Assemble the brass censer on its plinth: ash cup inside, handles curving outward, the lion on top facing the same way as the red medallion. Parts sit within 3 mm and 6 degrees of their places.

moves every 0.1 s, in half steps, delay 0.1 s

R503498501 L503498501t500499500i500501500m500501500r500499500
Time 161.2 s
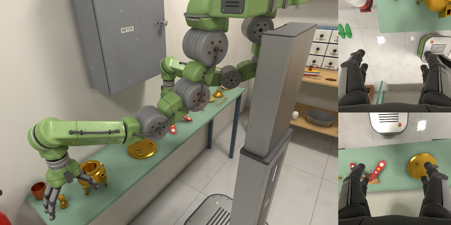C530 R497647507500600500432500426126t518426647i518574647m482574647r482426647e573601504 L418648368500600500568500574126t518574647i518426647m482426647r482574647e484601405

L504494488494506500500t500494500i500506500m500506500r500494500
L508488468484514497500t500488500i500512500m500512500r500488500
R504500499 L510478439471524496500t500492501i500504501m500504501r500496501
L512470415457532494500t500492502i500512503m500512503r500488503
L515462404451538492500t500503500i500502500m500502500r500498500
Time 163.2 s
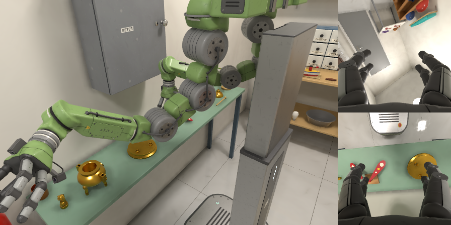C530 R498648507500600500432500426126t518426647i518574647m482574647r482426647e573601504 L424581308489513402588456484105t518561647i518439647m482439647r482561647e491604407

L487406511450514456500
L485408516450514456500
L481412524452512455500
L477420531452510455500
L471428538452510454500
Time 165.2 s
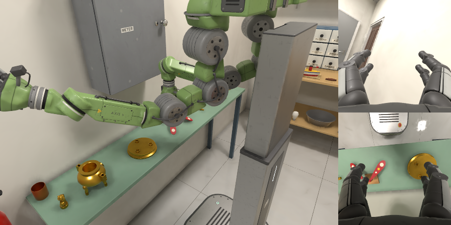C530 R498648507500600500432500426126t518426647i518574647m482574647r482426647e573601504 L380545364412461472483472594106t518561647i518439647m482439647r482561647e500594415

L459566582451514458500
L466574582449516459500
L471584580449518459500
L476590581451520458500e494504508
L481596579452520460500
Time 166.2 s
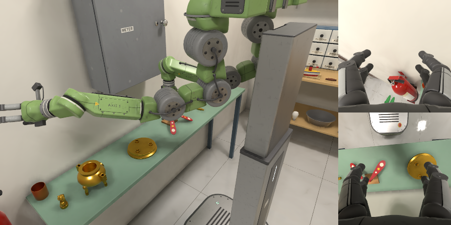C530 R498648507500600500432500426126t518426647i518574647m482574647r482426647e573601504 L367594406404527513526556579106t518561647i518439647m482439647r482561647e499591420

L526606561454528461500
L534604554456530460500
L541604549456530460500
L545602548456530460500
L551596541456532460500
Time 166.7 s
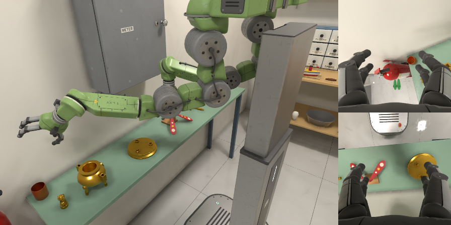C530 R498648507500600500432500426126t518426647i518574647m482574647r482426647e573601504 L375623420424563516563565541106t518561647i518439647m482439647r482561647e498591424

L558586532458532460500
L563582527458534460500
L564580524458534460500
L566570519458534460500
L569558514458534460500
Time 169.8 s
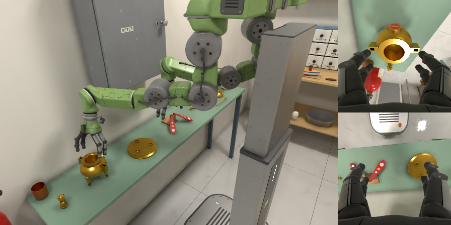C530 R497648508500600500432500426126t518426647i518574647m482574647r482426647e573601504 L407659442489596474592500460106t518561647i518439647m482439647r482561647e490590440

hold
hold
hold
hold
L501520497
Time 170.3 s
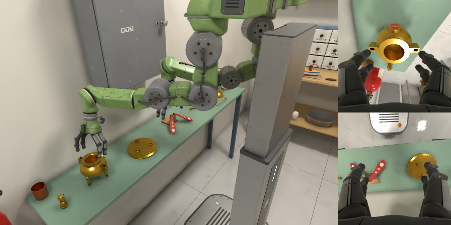C530 R497647507500600500432500426126t518426647i518574647m482574647r482426647e573601504 L408659441489596475592500460106t518561647i518439647m482439647r482561647e490590440

L498538494t500495500i500503500m500503500r500497500
L499542492t500493500i500509500m500509500r500491500
L498534494i500510500m500510500r500490500
L501528496t500498500i500505500m500505500r500495500
L501522497i500503500m500503500r500497500
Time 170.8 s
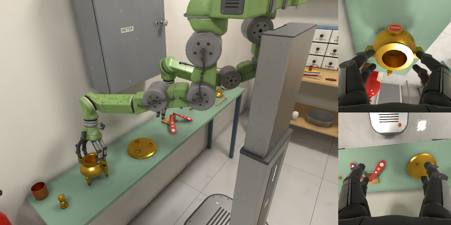C530 R497647507500600500432500426126t518426647i518574647m482574647r482426647e573601504 L407668440490596475592499460091t518554647i518448646m482448646r482552646e488593440

L504512499t500499500i500502500m500502500r500498500
Lt500497500
Lt500499500
Lt500494500i500510500m500510500r500490500
L502498499t500484499i500524498m500524498r500476498
Lt500474497i500538493m500539493r500462493
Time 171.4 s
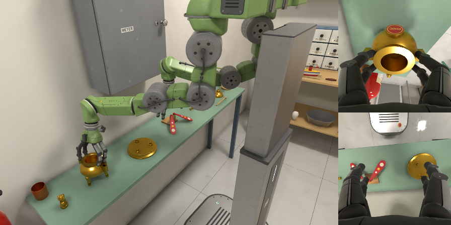C530 R497647507500600500432500426126t518426647i518574647m482574647r482426647e573601504 L407670440489596475592500460085t518552647i518451646m482451647r482548647e488594440

Lt500473496i500543490m500545489r500455489
L504498499i500542490r500454489
L504490499
L504480499
L502472499
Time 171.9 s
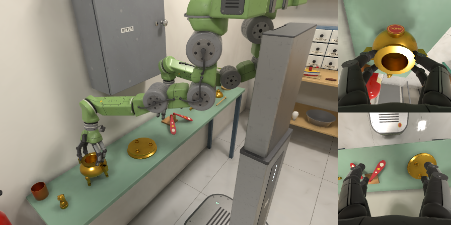C530 R497647507500600500432500426126t518426647i518574647m482574647r482426647e573601504 L407670440489596476592501460072t519544646i518456646m482454647r482546647e488594439

L501466502
L503470503
L505474502
hold
hold
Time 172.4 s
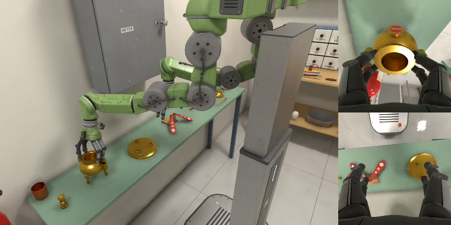C530 R497647507500600500432500426126t518426647i518574647m482574647r482426647e573601504 L407666440489596475592500460071t519544646i518457646m482454647r482546647e489593439

hold
hold
L503490501
hold
hold
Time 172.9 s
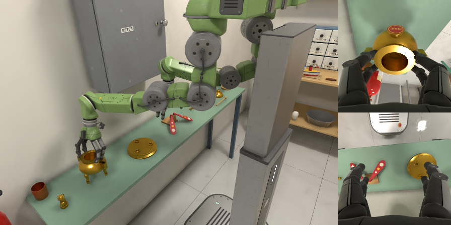C530 R497648507500600500432500426126t518426647i518574647m482574647r482426647e573601504 L406665440489596475592500460071t519544646i518457646m482454647r482546647e489592440

hold
R522498513503510503500 L501474485499510503500
R540498530506520506500 L497454467501524502500
R567498551510532509500 L491428444500538500500
R584496563513538512500 L492414435500546500500
R591498572515542514500 L500416445500552500500
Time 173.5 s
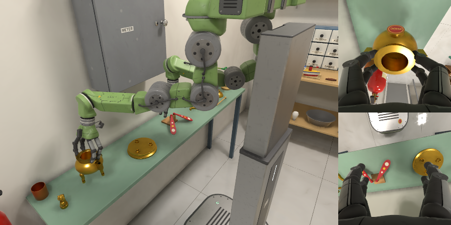C530 R504647513497600504423500436126t518426647i518574647m482574647r482426647e582603505 L405659434485596477584500446071t519544646i518457646m482454647r482546647e491592436

R586498575513540512500 L515430471500552500500
R576498583505524509500 L535454509500552500500
R567498593497506503500 L550470544500552500500
R555498601489484498500 L567486568499554498500
R545496607481468494500 L573488580499554498500
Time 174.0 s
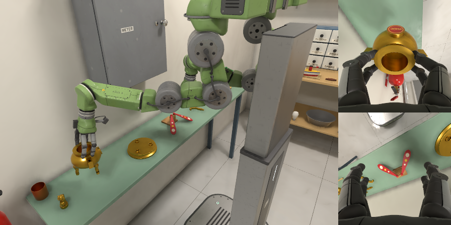C530 R524647533490599512410496457126t518426647i518574647m482574647r482426647e601605502 L410645430477596487551501414071t519544646i518457646m482454647r482546647e501591433

R543492610478460493500 L577492585499552498500
R548490604481460494500 L575492586500552500500
R561484593489468493500 L576494583502552499500
R575480579498478494500 L578494583502552499500
R586478569504488494500 L578492583501552497500
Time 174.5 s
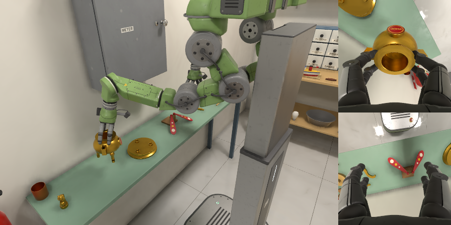C530 R536645560494600492427491433126t518426647i518574647m482574647r482426647e591602510 L427644451474597499506500400071t519544646i518457646m482454647r482546647e519594433

R592476561507492495500 L578492583499554498500
R502500499502500499500 L508496497499500498500r500457489
hold
hold
hold
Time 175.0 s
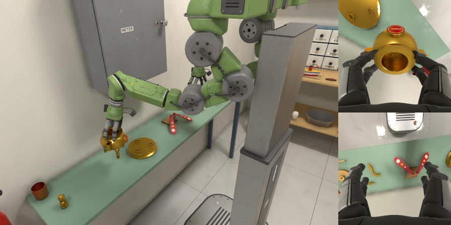C530 R541644564495600492429491430126t518426647i518574647m482574647r482426647e591601511 L431644456474596501496500400071t519544647i518457647m482454647r482546647e522594433

hold
L506490500
hold
hold
R486502486500504500500 L492484484500492500500
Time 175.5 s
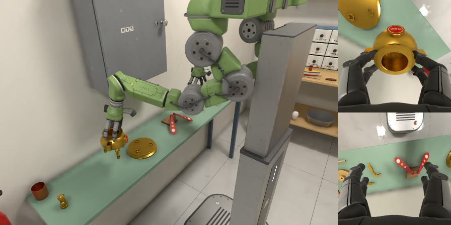C530 R541644564495600492429491430126t518426647i518574647m482574647r482426647e591601511 L432645456474596502495500400071t519544647i518457647m482454647r482546647e522595433

R473506471499506503500 L476480468498480501500
R475506473501506502500 L475482471499482503500
hold
L501488497501498502500
Re498498501 L481494490501490502500e478512504
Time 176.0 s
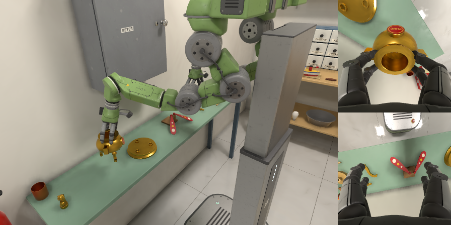C530 R536645560495600493427491432126t518426647i518574647m482574647r482426647e591602510 L428645451475597498505500400071t519544647i518457647m482454647r482546647e519594433

L453502474501478502500
L447484457500480500500
L462448446
L484430455499508503500
L499434475499522503500
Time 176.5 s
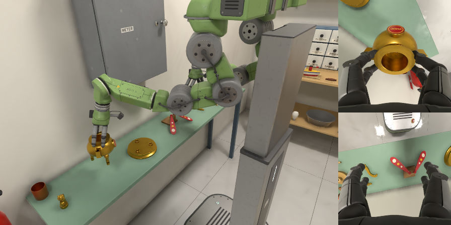C530 R536645560494600493427491432126t518426647i518574647m482574647r482426647e591601510 L418643443475597496516500401071t519544647i518457647m482454647r482546647e510594434

L507452491499520503500
L508472499
L505488502500502500500
hold
hold
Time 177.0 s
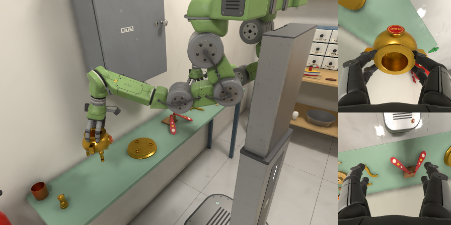C530 R536645560494600493427491432126t518426647i518574647m482574647r482426647e591601510 L418634440474597498505500400071t519544647i518457647m482454647r482546647e509592433

hold
B499504501
B496514503
B492527505
R499496492500500500500 B488539507
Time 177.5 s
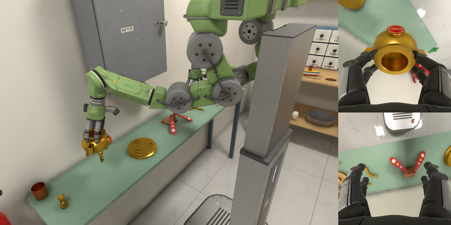C530 R535645559494600492427490432126t518426647i518574647m482574647r482426647e590601508 L418634439474597498505499400071t519544647i518457647m482454647r482546647e508592431

B484548508
B482555510
B482557510
B483556511
B484551509
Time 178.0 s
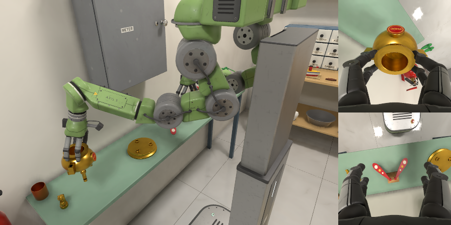C530 R521644533495600492429491430126t518426647i518574647m482574647r482426647e578601485 L407635409474597498509500400071t519544647i518457647m482454647r482546647e498592405

B486544508
B489534506
B493522505
B497510502
hold
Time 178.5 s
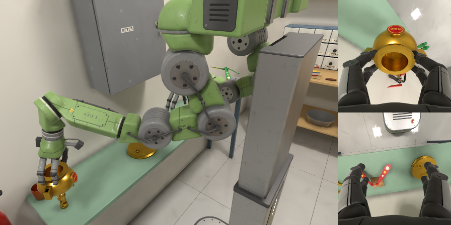C530 R509644511495600492431491428126t518426647i518574647m482574647r482426647e567601466 L399635384474597497511500401071t519544647i518457647m482454647r482546647e491592384

hold
hold
R503498497
hold
hold
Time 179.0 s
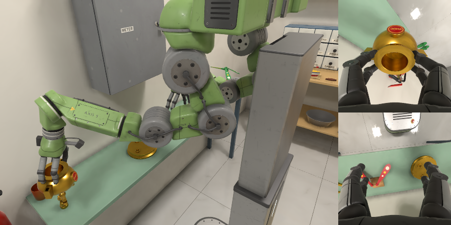C530 R510645513495600492431490428126t518426647i518574647m482574647r482426647e567601465 L399634386474597497511499401071t519544647i518457647m482454647r482546647e490592383

hold
hold
hold
hold
R504508501e500508500 L506500500e498506501
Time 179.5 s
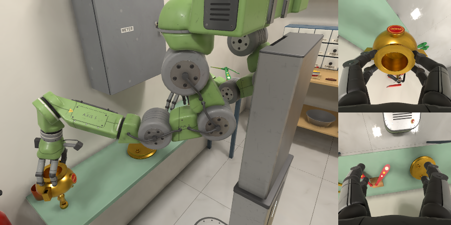C530 R509645511495600492431491428126t518426647i518574647m482574647r482426647e567601465 L399635384474597497511500401071t519544647i518457647m482454647r482546647e490592383

R504522499e500524500 L506516498e498522501
R503540497e500540500 L506534498e498538501
R504550499e498550501 L502542499e498546501
R504556501e500554500 L503548501e498548501
R503552503e498552501 L504544501e500548500
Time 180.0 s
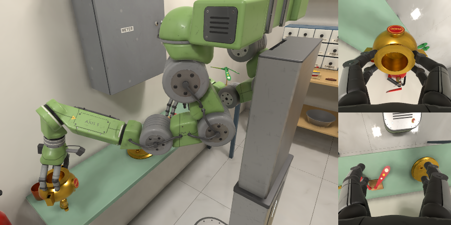C530 R509652511495600492431491428126t518426647i518574647m482574647r482426647e567608465 L399642384474597497511500401071t519544647i518457647m482454647r482546647e490599383

R504548501e498548501 L507538502e500546500
R504546501e500546500 L506534500e498544501
R504538501e498542501 L504530501e496540501
R504524501e499532503 L504516501e496532499
L503500501
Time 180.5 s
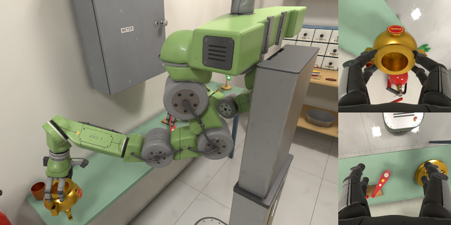C530 R509665511495600492431491428126t518426647i518574647m482574647r482426647e567621465 L399655384474597497511500401071t519544647i518457647m482454647r482546647e491611383

hold
hold
hold
L506492500
L505484502
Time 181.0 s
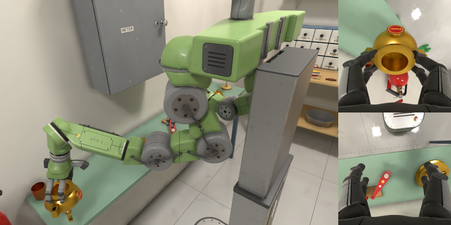C530 R509666511495600492431491428126t518426647i518574647m482574647r482426647e567622465 L399656384474597497511500401071t519544647i518457647m482454647r482546647e490613383

L504464511500498500500e491496503
L506444530e488494508
L513432555500504500500e488494515
R504500501 L525438576500512500500
L537462593500524500500
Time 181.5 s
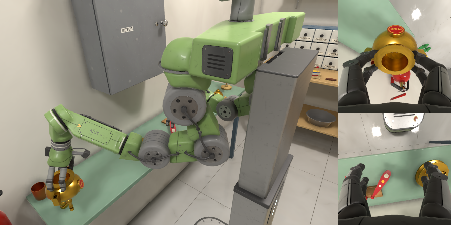C530 R509666511495600492431491428126t518426647i518574647m482574647r482426647e567623465 L400646392474597497510500400071t519544647i518457647m482454647r482546647e489613384

L546488600502532499500
L550500603502536499500
L549502601502536499500
L549504601501536497500
L549506601501538497500
